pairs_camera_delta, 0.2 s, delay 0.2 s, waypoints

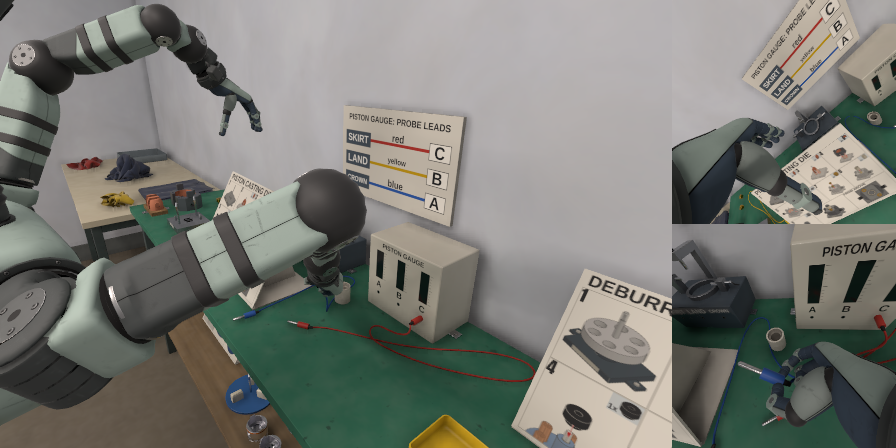R -51 145 869, -59 37 72, 81 28 51, 3, tips 15 28 91, 17 48 92, 6 37 53, -9 37 47. L -223 -222 865, 0 93 38, -68 27 -68, 81, tips 13 10 103, 18 -89 104, 3 -89 105, -11 -90 102. Base. Camera 570, 0 -93 -38

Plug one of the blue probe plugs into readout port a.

R: position x=+40 y=+19 z=+8 rotation rx=-5.8 ry=+20.6 rz=+15.0 grip=-3 thumb thumb_x=+1 thumb_y=+10 thumb_z=-4 index index_x=+0 index_y=-9 index_z=-5 middle middle_x=+0 middle_y=+0 middle_z=+0 ring ring_x=+0 ring_y=-1 ring_z=+1 | L: position x=+0 y=+0 z=+0 rotation rx=+0.0 ry=+0.0 rz=-0.1
